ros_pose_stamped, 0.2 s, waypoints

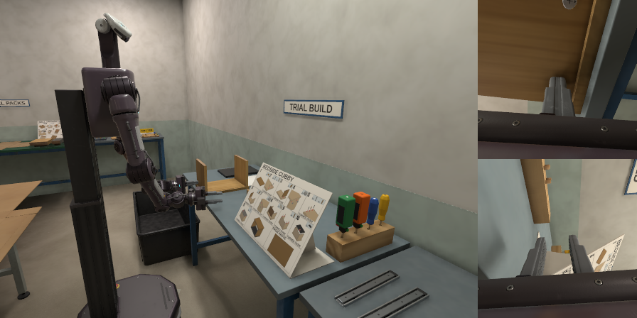R 475 -158 71, 97 -26 0, 1 1 100, 30. L 446 194 41, 100 -1 0, 0 -4 -100, 0. Base. Camera 79 -1238 556, 41 88 -24, 91 -42 0
right_pose: {position: {x: 0.4747, y: -0.1577, z: 0.0708}, orientation: {x: 0.559, y: 0.435, z: 0.425, w: 0.564}}
right_gripper: {position: 0.0300}
left_pose: {position: {x: 0.4459, y: 0.1937, z: 0.0406}, orientation: {x: -0.507, y: 0.493, z: -0.513, w: 0.487}}
left_gripper: {position: 0.0000}
base: {forward: 0.0000, left: 0.0000, turn_left: 0.000}

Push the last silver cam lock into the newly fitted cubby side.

right_pose: {position: {x: 0.4748, y: -0.1576, z: 0.0709}, orientation: {x: 0.558, y: 0.436, z: 0.424, w: 0.564}}
left_pose: {position: {x: 0.4240, y: 0.1939, z: 0.0404}, orientation: {x: -0.506, y: 0.493, z: -0.513, w: 0.487}}
left_gripper: {position: 0.0300}
base: {forward: 0.0002, left: -0.0006, turn_left: -0.001}
